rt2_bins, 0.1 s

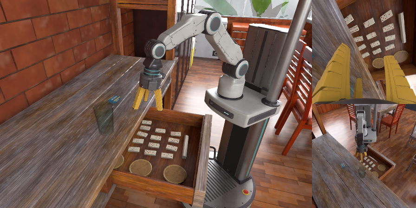R 595 25 185, 16 1 -99, -63 77 -9, 88. Camera 926 692 646, -42 -75 -51, -87 49 1

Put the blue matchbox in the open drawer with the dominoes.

0 135 113 130 129 125 114 33
